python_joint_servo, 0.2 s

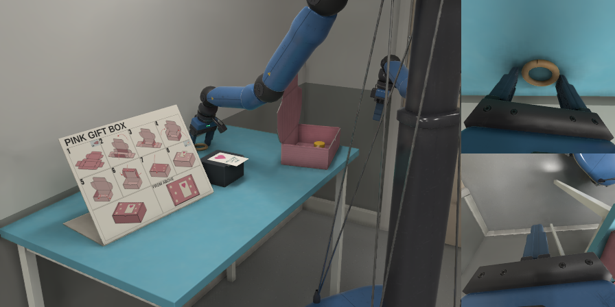R joints 20 14 88 10 -101 -61, 510 -334 68, 7 16 -99, -68 73 7, 0. L joints 17 31 50 0 -59 0, 665 390 16, 36 11 -93, -28 96 0, 72. Torso joints 717. Base. Camera -1148 1023 697, 86 -36 -35, -40 -92 -2
right.servo_j([0.353, 0.242, 1.540, 0.175, -1.766, -1.065])
right.gripper.move(0.000)
left.servo_j([0.290, 0.544, 0.870, -0.001, -1.033, -0.003])
left.gripper.move(0.072)
torso.move(0.717)
base.move(0.000, 0.000, 0.000)

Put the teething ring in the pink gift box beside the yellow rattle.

right.servo_j([0.353, 0.242, 1.541, 0.175, -1.766, -1.065])
left.servo_j([0.291, 0.541, 0.876, -0.001, -1.034, -0.004])
